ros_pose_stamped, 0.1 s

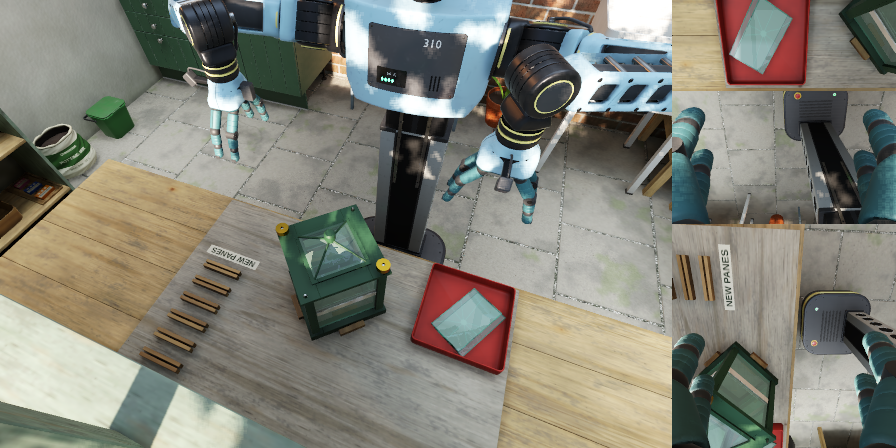R 357 -294 320, -1 0 -100, -100 -1 1, 112, tips 18 -66 131, 19 66 131, -19 66 131, -19 -66 131. L 380 206 319, 1 0 -100, -5 -100 0, 112, tips 18 66 131, 19 -66 131, -19 -66 131, -19 66 131. Camera 846 125 810, -54 -25 -80, -35 93 -5
right_pose: {position: {x: 0.3568, y: -0.2941, z: 0.3204}, orientation: {x: 0.710, y: -0.704, z: -0.002, w: 0.004}}
right_gripper: {position: 0.1117}
right_thumb: {thumb_x: 0.0183, thumb_y: -0.0663, thumb_z: 0.1307}
right_index: {index_x: 0.0186, index_y: 0.0661, index_z: 0.1310}
right_middle: {middle_x: -0.0186, middle_y: 0.0660, middle_z: 0.1309}
right_ring: {ring_x: -0.0186, ring_y: -0.0660, ring_z: 0.1311}
left_pose: {position: {x: 0.3797, y: 0.2057, z: 0.3194}, orientation: {x: 1.000, y: -0.024, z: 0.004, w: 0.002}}
left_gripper: {position: 0.1117}
left_thumb: {thumb_x: 0.0183, thumb_y: 0.0664, thumb_z: 0.1311}
left_index: {index_x: 0.0186, index_y: -0.0661, index_z: 0.1309}
left_middle: {middle_x: -0.0186, middle_y: -0.0663, middle_z: 0.1312}
left_ring: {ring_x: -0.0186, ring_y: 0.0660, ring_z: 0.1311}

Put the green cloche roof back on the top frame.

right_pose: {position: {x: 0.3572, y: -0.2949, z: 0.3201}, orientation: {x: 0.710, y: -0.704, z: -0.001, w: 0.004}}
right_thumb: {thumb_x: 0.0183, thumb_y: -0.0658, thumb_z: 0.1310}
right_index: {index_x: 0.0186, index_y: 0.0660, index_z: 0.1312}
right_middle: {middle_x: -0.0186, middle_y: 0.0659, middle_z: 0.1311}
right_ring: {ring_x: -0.0186, ring_y: -0.0659, ring_z: 0.1312}
left_pose: {position: {x: 0.3783, y: 0.2084, z: 0.3192}, orientation: {x: 1.000, y: -0.019, z: 0.003, w: -0.001}}
left_thumb: {thumb_x: 0.0184, thumb_y: 0.0663, thumb_z: 0.1311}
left_index: {index_x: 0.0186, index_y: -0.0655, index_z: 0.1309}
left_middle: {middle_x: -0.0186, middle_y: -0.0656, middle_z: 0.1315}
left_ring: {ring_x: -0.0186, ring_y: 0.0658, ring_z: 0.1315}
